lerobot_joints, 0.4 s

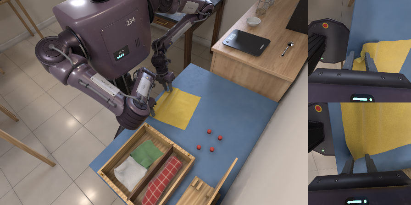R joints 61 -11 -130 107 -76 -49 113, 162 18 21, 25 2 -97, 94 23 25, 30. L joints 17 65 -122 128 54 -55 -19, 111 217 20, 26 2 -96, 94 24 26, 28. Torso joints 821. Base. Camera 651 -292 901, -48 34 -80, 69 72 -10
{"right_j1.pos": 60.9, "right_j2.pos": -11.3, "right_j3.pos": -129.9, "right_j4.pos": 106.9, "right_j5.pos": -75.6, "right_j6.pos": -49.5, "right_j7.pos": 113.5, "right_grip.pos": 27, "left_j1.pos": 16.6, "left_j2.pos": 64.8, "left_j3.pos": -122.5, "left_j4.pos": 127.8, "left_j5.pos": 54.1, "left_j6.pos": -55.5, "left_j7.pos": -19.5, "left_grip.pos": 26, "t1.pos": 820.6, "forward.pos": 0.0, "left.pos": 0.0, "turn_left.pos": 0.0}

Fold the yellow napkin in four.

{"right_j1.pos": 61.8, "right_j2.pos": -8.4, "right_j3.pos": -126.1, "right_j4.pos": 108.9, "right_j5.pos": -76.7, "right_j6.pos": -46.8, "right_j7.pos": 110.9, "right_grip.pos": 27, "left_j1.pos": 16.1, "left_j2.pos": 65.3, "left_j3.pos": -123.7, "left_j4.pos": 129.9, "left_j5.pos": 58.5, "left_j6.pos": -55.4, "left_j7.pos": -23.5, "left_grip.pos": 26, "t1.pos": 820.1, "forward.pos": 0.0, "left.pos": 0.0, "turn_left.pos": 0.0}
